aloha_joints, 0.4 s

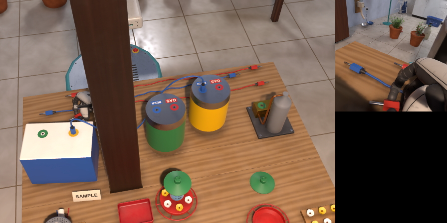R joints 5 71 46 -67 119 140, 678 -202 -1, 7 -40 -91, -99 -15 -1, 2, tips 20 50 153, 30 83 155, 9 63 90, -14 59 81, -31 59 73. Torso joints 459. Base. Camera 1889 -34 1563, -59 13 -79, 19 98 1
[0.081, 1.248, 0.800, -1.176, 2.070, 2.442, 0.01, 0.020, 0.050, 0.153, 0.030, 0.083, 0.155, 0.009, 0.063, 0.090, -0.014, 0.059, 0.081, -0.031, 0.059, 0.073, 0.459, 0.000, 0.000, 0.000]

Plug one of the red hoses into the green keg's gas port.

[0.081, 1.215, 0.820, -1.168, 2.079, 2.438, 0.00, 0.027, 0.073, 0.141, 0.030, 0.063, 0.143, 0.009, 0.064, 0.089, -0.015, 0.061, 0.080, -0.030, 0.059, 0.073, 0.459, 0.000, 0.000, 0.000]
